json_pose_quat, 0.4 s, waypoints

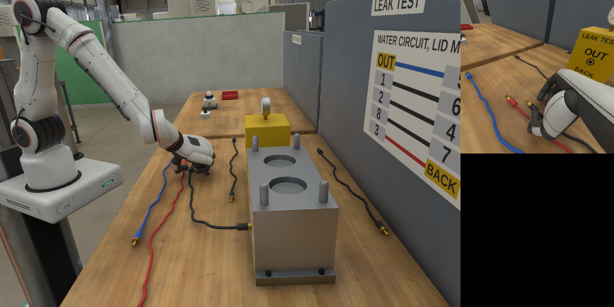R 457 248 12, -39 29 -88, 60 80 -1, 14, tips 24 41 154, 24 92 157, 9 61 105, -14 57 93, -30 55 85. Base. Camera 1045 -530 464, -45 81 -38, 88 47 -6
{"arm": {"position": [0.457, 0.248, 0.012], "rotation": [0.237, -0.309, -0.918, -0.076], "gripper": 0.014, "thumb": [0.024, 0.041, 0.154], "index": [0.024, 0.092, 0.157], "middle": [0.009, 0.061, 0.105], "ring": [-0.014, 0.057, 0.093], "little": [-0.030, 0.055, 0.085]}, "base": [0.000, 0.000, 0.000]}

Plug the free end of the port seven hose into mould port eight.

{"arm": {"position": [0.454, 0.251, -0.002], "rotation": [0.238, -0.308, -0.918, -0.076], "gripper": 0.015, "index": [0.024, 0.092, 0.156], "middle": [0.009, 0.062, 0.105], "ring": [-0.014, 0.057, 0.094], "little": [-0.031, 0.055, 0.085]}}
